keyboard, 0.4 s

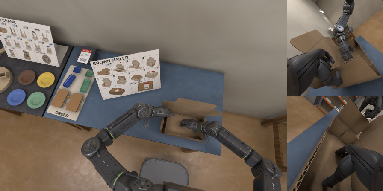R 302 1085 188, -2 100 1, -90 -2 43, 81, tips 13 -9 103, 18 89 104, 3 90 105, -11 90 102, -24 88 86. L 142 961 236, 32 95 3, -94 32 -9, 17, tips 14 -20 90, 14 -61 91, 5 -37 62, -8 -34 56, -18 -33 50. Base. Camera 1098, 1 93 36, 100 -1 0

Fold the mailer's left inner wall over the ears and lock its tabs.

R> d1 middle 1 1 1 L> a19 f2 w4 l2 thumb 0 1 0
